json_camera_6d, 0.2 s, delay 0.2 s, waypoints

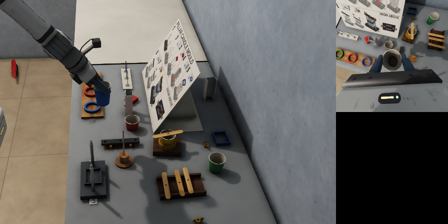R -213 -85 1345, 48 49 73, 47 56 -68, 52. Base. Camera 1821, 6 -78 -62
{"arm": {"position": [-0.213, -0.085, 1.345], "rotation": [0.741, -0.670, -0.037, 0.473, 0.561, -0.679], "gripper": 0.052}, "base": [0.000, 0.000, 0.000]}

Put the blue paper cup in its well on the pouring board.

{"arm": {"position": [-0.234, -0.118, 1.414], "rotation": [0.743, -0.669, -0.034, 0.476, 0.563, -0.676], "gripper": 0.051}, "base": [0.000, 0.000, 0.000]}
